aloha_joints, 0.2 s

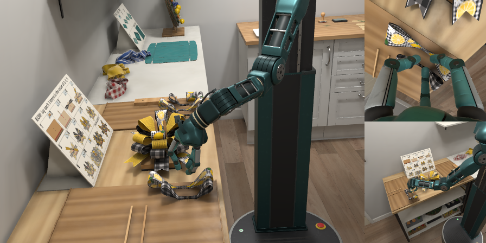R joints 40 31 62 -45 -62 -119, 442 -422 946, 0 -23 -97, 0 97 -23, 24, tips 0 -20 153, 18 10 153, -18 10 153. Torso joints 812. Base. Camera 1574 -379 1633, -90 -3 -42, 0 100 -7
[0.691, 0.548, 1.085, -0.777, -1.086, -2.080, 0.16, 0.000, -0.020, 0.153, 0.018, 0.010, 0.153, -0.018, 0.010, 0.153, 0.812, 0.000, 0.000, 0.000]

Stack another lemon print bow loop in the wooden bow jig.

[0.692, 0.552, 1.041, -0.791, -1.057, -2.046, 0.16, 0.000, -0.020, 0.153, 0.017, 0.010, 0.153, -0.018, 0.010, 0.153, 0.812, 0.000, 0.000, 0.000]
